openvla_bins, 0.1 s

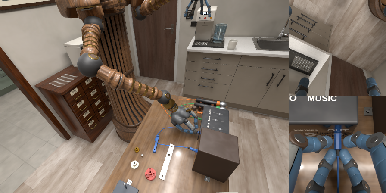R 296 204 816, 67 71 22, -73 68 2, 21, tips 0 -27 179, 27 0 179, 3 14 181, -14 -2 182. L 469 -733 1181, 10 77 63, -62 54 -56, 195, tips 0 110 179, 110 0 179, 0 -110 179, -110 0 179. Base. Camera 754, -10 -77 -63

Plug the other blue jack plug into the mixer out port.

128 128 128 128 128 128 30 128 128 128 128 128 128 132 137 131 119 124 131 128 128 128 128 128 128 255 128 128 128 128 128 128 128 128 128 128 128 128 128 128 128
